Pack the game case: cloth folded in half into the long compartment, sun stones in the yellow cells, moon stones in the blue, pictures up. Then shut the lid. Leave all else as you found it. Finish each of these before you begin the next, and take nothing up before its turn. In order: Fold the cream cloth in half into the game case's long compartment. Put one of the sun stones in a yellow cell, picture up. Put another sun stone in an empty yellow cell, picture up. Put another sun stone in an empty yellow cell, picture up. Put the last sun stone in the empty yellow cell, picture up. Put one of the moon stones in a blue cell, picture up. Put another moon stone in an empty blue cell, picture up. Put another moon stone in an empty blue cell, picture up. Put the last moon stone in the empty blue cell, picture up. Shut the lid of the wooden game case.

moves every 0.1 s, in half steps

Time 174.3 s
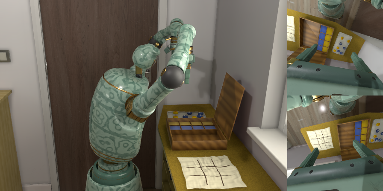C519 R545599598500600500490500600110e526579539 L544601686500600501490499600110e517578746

R498500500 L498500500
E506511
E520535
E537565
E548584
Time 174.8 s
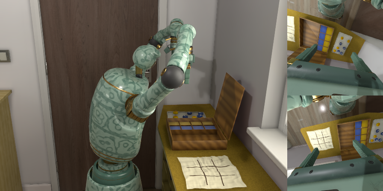C519 R545600598500600500490500600110e526579539 L544601686500600501490499600110e517578746

E547581
E533557
hold
hold
hold
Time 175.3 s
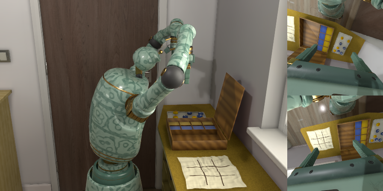C519 R545600598500600500490500600110e526579539 L544601686500600501490499600110e517578746

hold
hold
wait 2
B501495499
B503485498
B506473497
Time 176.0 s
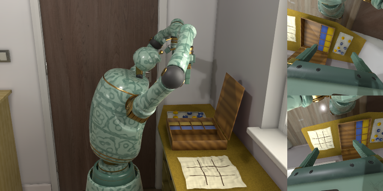C519 R546599595500600499490501600110e527579536 L545601682500600500491500600110e518578743

B509462495
B510452494
L500498496 B512444493
B513439493
B514436492
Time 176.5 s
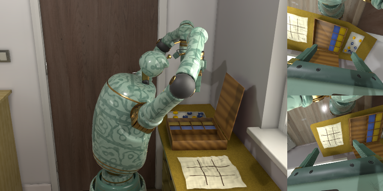C519 R553600568500600500493500600110e532579509 L554601655500600500493500600110e529578716

L500500500 B514435492
R498498500 B513437492
B512441493
B511447493
B510455494
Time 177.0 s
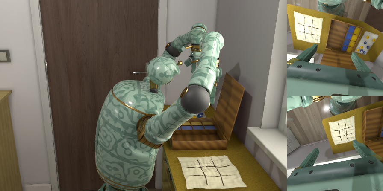C519 R561600530500600500496500600110e538579475 L565601617500600501496499600110e541578682

B508464495
B505475497
B503487499
hold
hold
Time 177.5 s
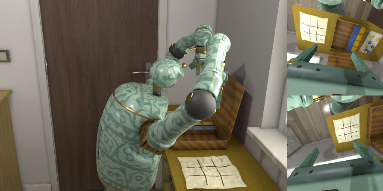C519 R563600521500600500496500600110e540579463 L568601608500600501497499600110e545578670

hold
hold
hold
hold
hold
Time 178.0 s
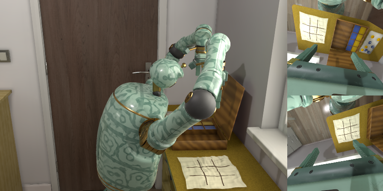C519 R563600521500600500496500600110e540579463 L568601608500600501497499600110e545578670

R496496500 L498494500
R492486502500500498500e498490500 L496484500e490484500
R484468501500500496500e488474498 L494472500500500498500e482468497
R474450499500500494500e476458497 L492460500e478456497
R468438499500500492500e466448499 L492452500e476450493
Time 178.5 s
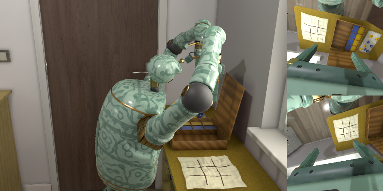C519 R559591521503600500496500600110e538574463 L567594608500600501496499600110e541572669

R468432499500500492500e462444501 L498446500e476446491
R470436499500500494500e464444501 L500448500e478448491
R470438499500500494500e464446501 L498452500e480450491
R472442499500500494500e470450499 L498456500e482452493
R474444499500500494500e474452499 L500456500e484454495
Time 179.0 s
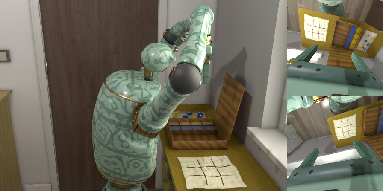C519 R551575521510600500496500600110e528559463 L566581608500600501497500600110e536558667

R474442499500500494500e470450499 L500454500e484452493
R474444499500500494500e468448499 L500454500e484452493
R476446499500500494500e474452499 L500456500e486454494
R478450499e478456499 L500460500e488456496
R480448499500500496500e478454499 L502460500e488456494
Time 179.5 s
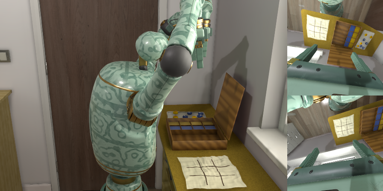C519 R545560521514599501496500600110e521546463 L567569608500600500497500600110e532545665

R478446499500500494500e474452499 L500458502e486454494
R476446499500500494500e474452499 L500456502e486454494
R478450499500500496500e478454499 L500458500500500500500e490456494
R482456499500500496500e484458497 L504466500e492458496
R488468500e492466494 L504476500e490462498
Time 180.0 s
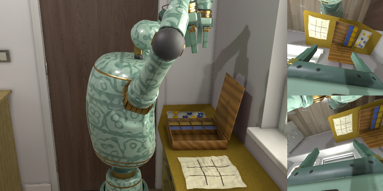C519 R540547521519598501497500600110e515534462 L567559608500600501496499600110e529533664

R494484500e496482496 L502488500e486470496
Le490486496
hold
hold
hold
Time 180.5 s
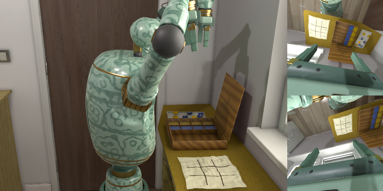C519 R540546521519598501496500600110e514531462 L568558608500600501496499600110e527530663

R500502502500500500494 L496502498500500500494
R520530507 L492526490
R542560511500500502492 L491556484500500500490
R558582514500500504500 L489574478
R561588516502500504493 L487580476498500500492
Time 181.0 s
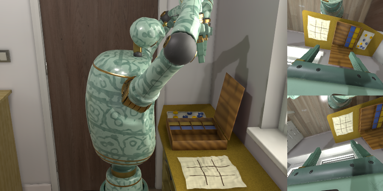C519 R549560523517599500497501600089e523537461 L566571605500600501496499600088e531534666

R559590516502500504500 L481580473
R559590516500500504492 L481582475500500500493
R561590516500500504500 L483582475
R561590516502500504492 L485582475498500502492
R561592516 L483582473e530532497
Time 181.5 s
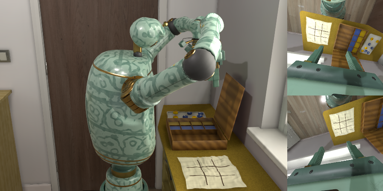C519 R566585527512599501497500600073e537548461 L561593598499600500496500600073e540544668

R561592516500500502493 L483582473498500500493
R561590516500500504500 L483580473
R561590516500500504492 L485580473500502500492
R559594518 L485582473
R553596520500500502496 L485582469498500500496
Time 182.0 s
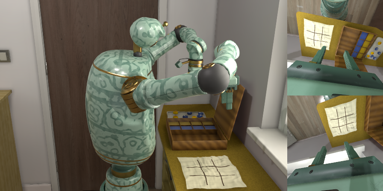C519 R582610532509600500497500600054e549560465 L557616591500600501497499600054e549553664

R545598522 L487586466
R539600523500500502500 L489590464
R533602525502500502500 L491594458500500500500
R527604525502500502500 L492598454
R519604527500500502500 L494598450
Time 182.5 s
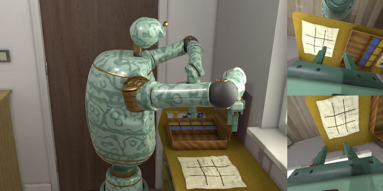C519 R591637538505600500497500600054e559574472 L555642580499600501497499600054e560566652

R513606530500500502500 L496598448
R511606532500500502500 L498598448
R511608530500502502500 L500598446
R511608530 L500598446
R511606530500500502500 L498596448
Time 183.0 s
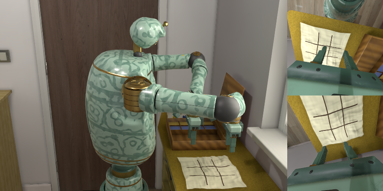C519 R595666547502600500497500600054e565590482 L554668565499600500497500600054e566584634

R511606530 L498596448
R513606530500500502500 L500596448
R511598526 L500590452
R509582522500500500500 L501578460
R506548514 L501546478
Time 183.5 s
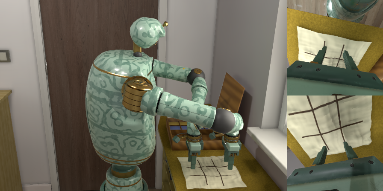C519 R597691554500600500497500600054e567607495 L553691553499600500497500600054e564602618

R502516506 L502514492
hold
L502498502500500500500
hold
hold
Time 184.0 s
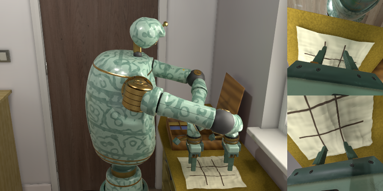C519 R598692554501600500497500600054e567608496 L554692553500600500497500600054e564603617

hold
hold
R500498498
hold
R500498500
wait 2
R502508496500502502500 L504514500500504500500
R504520494500504502500 L510528502500506500500
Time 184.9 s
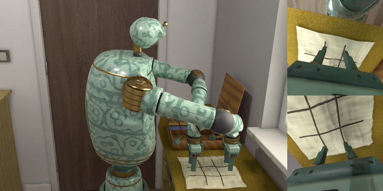C519 R598692554500600500498500600054e567609496 L554693553500600500498500600054e564604617

R504526496500504500500 L508532502
R502524498 L504528500
R498516500 L500518500
hold
hold
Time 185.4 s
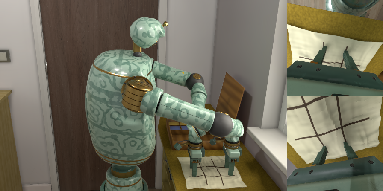C519 R599697553500600500499500600054e566612497 L556699553500600500500500600054e563608616

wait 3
L498498500
hold
hold
L500498500
hold
hold
R498504500 L498504500
R498508498 L498508500
R500510500 L500510500
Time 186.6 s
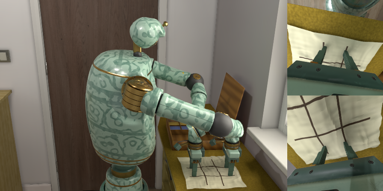C519 R599698553500600500499500600054e566612497 L556699553500600500500500600054e563608616

R500496500 L500500500
hold
R500498500 L500500500
hold
hold
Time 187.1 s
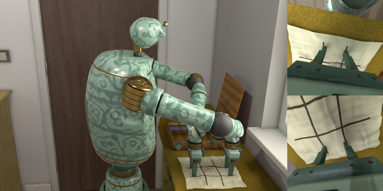C519 R599698553500600500499500600054e566612497 L556699553500600500500500600054e563608616

hold
R500500500
R500504500 L498502500
R498506500
R498506500 L498504500
R498508500
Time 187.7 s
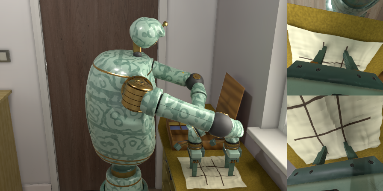C519 R599698553500600499500501600054e566612498 L556699553500600500500500600054e563608616

L498506500
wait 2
R498506500
L498504500
R498506498500500502500 L498504500500500500500
hold
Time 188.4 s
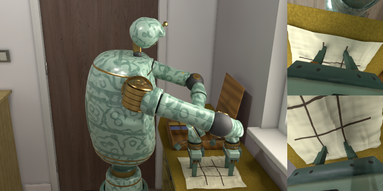C519 R599698553500600498499502600054e566612498 L556699553500600500500500600054e563608616

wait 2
R498506500500500500500 L498506500
hold
R498506498500500500492 L498504500500500502492
hold
L500506500500500500492
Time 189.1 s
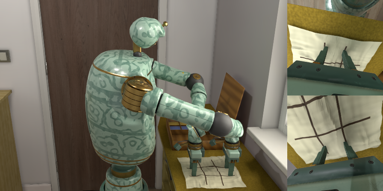C519 R599698553500600499500501600054e566612498 L555699553500600500500500600039e563608616

hold
R498508498500500502492 L500506500500500500492
hold
R498506500500500500492 L500504500500500500492
hold
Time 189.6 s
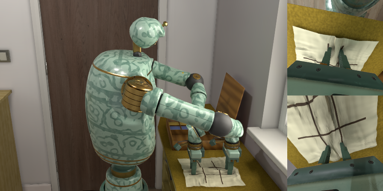C519 R599698553500600499500501600032e566612498 L556699553500600500500500600024e562608616

R498506498500500500492 L500506500500500500492
hold
R498508500500500502492 L500506502500500500493
hold
R500506500500500500493 L500506502500500500496
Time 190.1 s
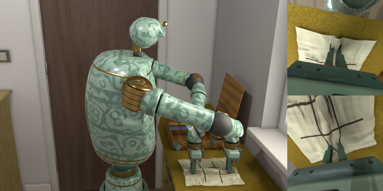C519 R599698553500600499500501600012e566612498 L556699553500600500500500600009e563608616

hold
R500506498500500500496
L500504500500500502497
R498508498500500500497 L500506500500500502497
L500506500500500500497
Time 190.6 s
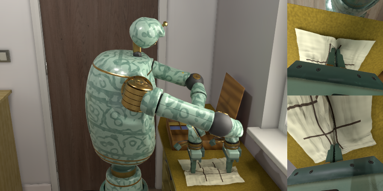C519 R599698553501600499499501600003e566612498 L556699553500600500499500600003e563608616

R498506498
R498506498500500502500 L500504498
hold
hold
R500484498 L498482498
